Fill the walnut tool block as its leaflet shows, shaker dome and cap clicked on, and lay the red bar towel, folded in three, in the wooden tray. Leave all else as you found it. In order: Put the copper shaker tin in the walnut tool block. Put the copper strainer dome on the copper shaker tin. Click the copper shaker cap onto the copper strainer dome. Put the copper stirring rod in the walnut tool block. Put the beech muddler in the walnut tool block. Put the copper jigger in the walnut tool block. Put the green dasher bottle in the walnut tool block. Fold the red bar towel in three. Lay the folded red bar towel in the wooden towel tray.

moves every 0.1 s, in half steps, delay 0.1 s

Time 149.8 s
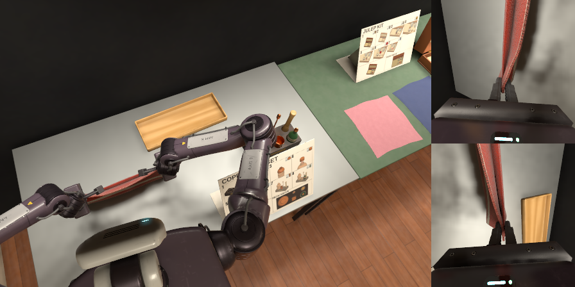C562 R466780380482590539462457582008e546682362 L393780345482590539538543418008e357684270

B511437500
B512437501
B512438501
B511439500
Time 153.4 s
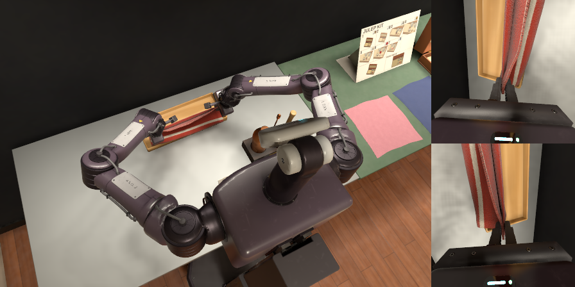C562 R519789457480590538459457580008e595687410 L447789421481590539541543420008e434689333

R486536529 L485536527
R484534537 L481532532
R483530539 L481528534
R482526536 L481526534
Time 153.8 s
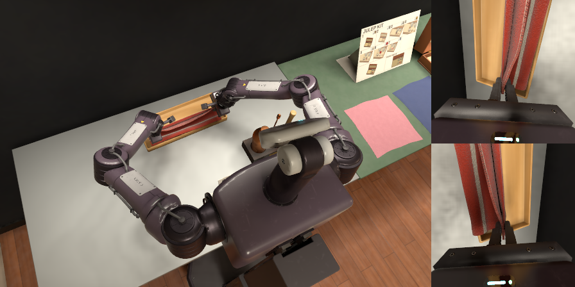C562 R516798464480590538459457580008e587694408 L444798427481590539541543420008e440695338

R483522532 L482522530
R488516525 L486518525
R493508517 L491510514
R500502506 L497502503
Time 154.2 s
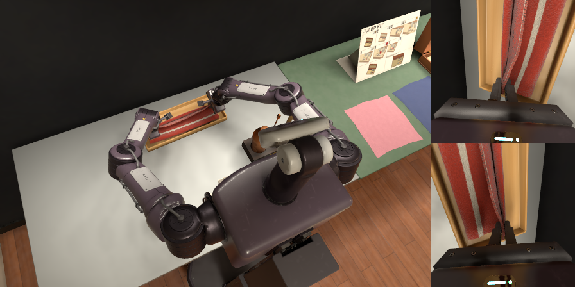C562 R512803472480590538459457580007e576700404 L440803435481590539541543420008e448700344

hold
hold
R503498497
hold
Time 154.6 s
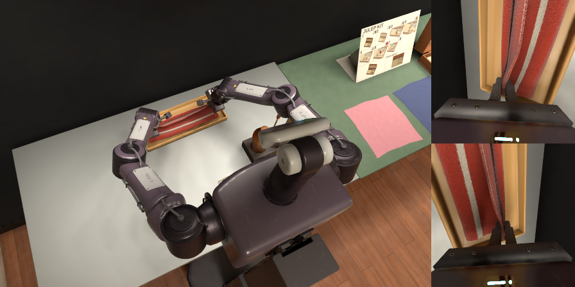C562 R512804473480590539459457580007e575700404 L440804436481590539541543420008e449700344

R503498497500500500518 L499498496499500502518
hold
hold
L501498496
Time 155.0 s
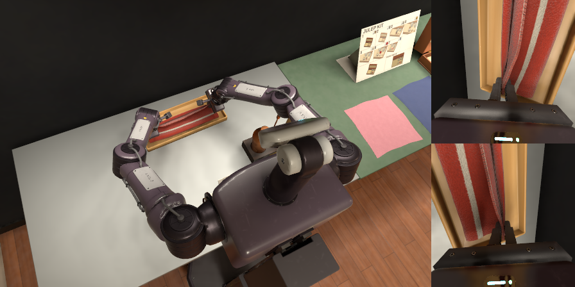C562 R512804473480590538459457580013e574701404 L440804436481590539541543419008e449700345

hold
hold
R501496496 L503496497
R502484501 L498486499
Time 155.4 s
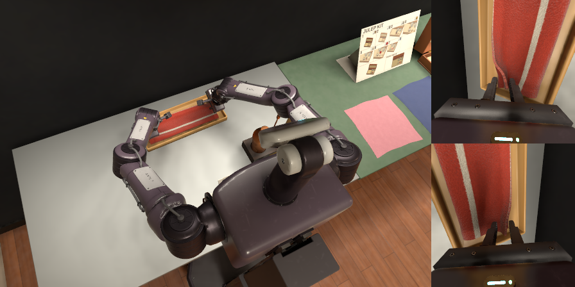C562 R512804473480590539459457580025e574701404 L439804436480590539541543420026e449700345

R504468506 L491470501
R513442513 L482442496
R524418516 L471416491e464450486
R540408513e545438523 L465408478e455442477
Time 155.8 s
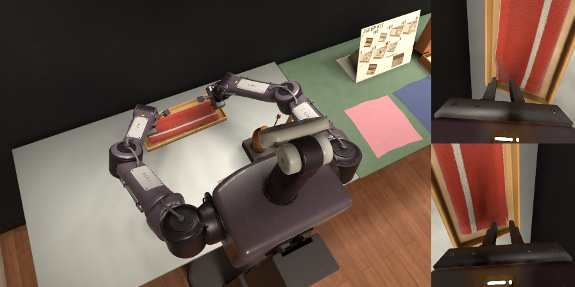C562 R513797475480590539459456580025e577696406 L437797436480590539541543420026e446696343

R548410507 L465412466e455448469
R542428505 L472430468
R528454503 L481452479
R515478500 L490476491
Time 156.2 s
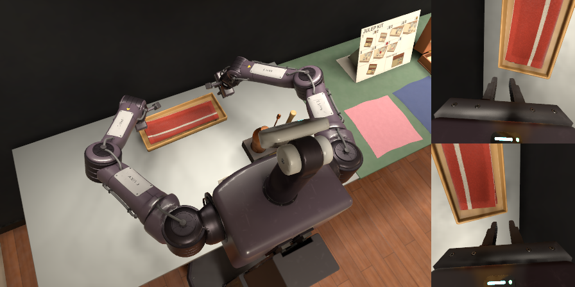C562 R521779478480590539459456580025e590683410 L430779431480590539541544420026e435684336

hold
hold
hold
hold
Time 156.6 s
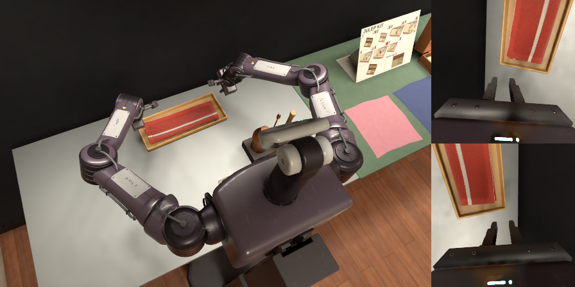C562 R523776478480590539459457580025e592682410 L428776430480590539541543420026e434683334

hold
R504496495 L502496494
R504496495 L500496494
hold
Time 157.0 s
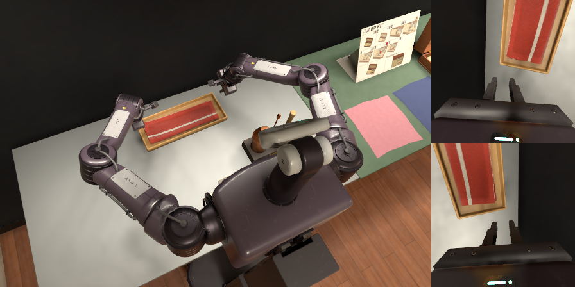C562 R523776478480590539459457580025e593681411 L429776430480590539541543420026e433683334

hold
hold
hold
hold
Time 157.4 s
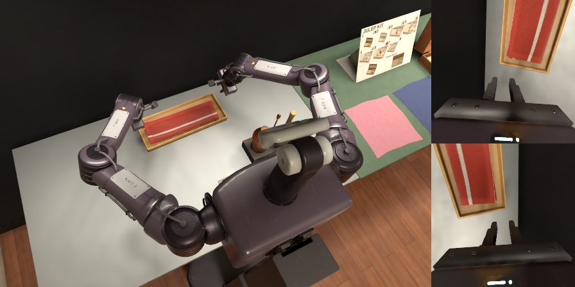C562 R523776478480590539459457580025e593681411 L428776429480590539541543420026e433683334

hold
hold
hold
hold
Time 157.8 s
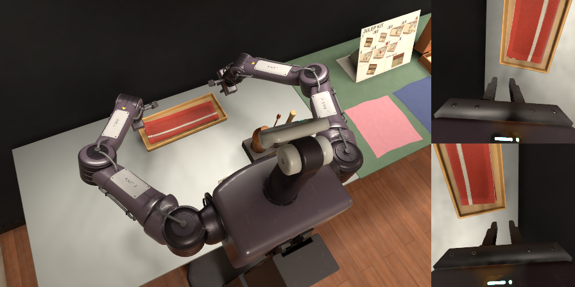C562 R523776478480590539459457580025e593681411 L428776429480590539541543420026e433683334

done
